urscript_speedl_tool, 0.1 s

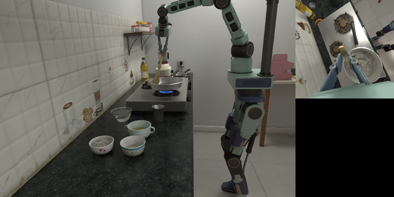R 102 119 1520, -2 93 37, 92 16 -35, 20. Base. Camera 501, -2 29 96, 100 6 0

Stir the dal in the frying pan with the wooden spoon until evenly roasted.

speedl(in_tool([0.113, 0.065, 0.000, -0.25, 0.40, 0.10]), a=5)
rq_move(255)
set_base([0.000, 0.000, 0.00])
